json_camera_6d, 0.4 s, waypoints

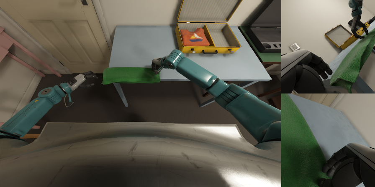R 104 -155 654, 1 44 90, -38 -83 41, 14, tips 15 33 123, 21 61 124, 4 63 125. L -301 -82 604, 42 -11 90, -51 79 33, 40, tips 15 -19 124, 21 -75 125, 4 -75 125. Base. Head 1 66. Camera 554, 0 -41 -91
{"right": {"position": [0.104, -0.155, 0.654], "rotation": [-0.925, 0.345, -0.156, -0.379, -0.831, 0.406], "gripper": 0.014, "thumb": [0.015, 0.033, 0.123], "index": [0.021, 0.061, 0.124], "middle": [0.004, 0.063, 0.125]}, "left": {"position": [-0.301, -0.082, 0.604], "rotation": [0.753, 0.599, -0.274, -0.509, 0.793, 0.334], "gripper": 0.040, "thumb": [0.015, -0.019, 0.124], "index": [0.021, -0.075, 0.125], "middle": [0.004, -0.075, 0.125]}, "base": [0.000, 0.000, 0.000], "head": [0.009, 1.153]}

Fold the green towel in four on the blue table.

{"right": {"position": [0.105, -0.154, 0.656], "rotation": [-0.925, 0.346, -0.155, -0.379, -0.830, 0.409], "gripper": 0.017, "thumb": [0.016, 0.030, 0.124], "index": [0.021, 0.063, 0.125], "middle": [0.004, 0.063, 0.125]}, "left": {"position": [-0.316, -0.097, 0.616], "rotation": [0.608, 0.720, -0.335, -0.558, 0.688, 0.464], "gripper": 0.041, "thumb": [0.015, -0.019, 0.124], "index": [0.021, -0.075, 0.125], "middle": [0.004, -0.075, 0.125]}, "base": [0.000, 0.000, 0.000], "head": [0.009, 1.153]}
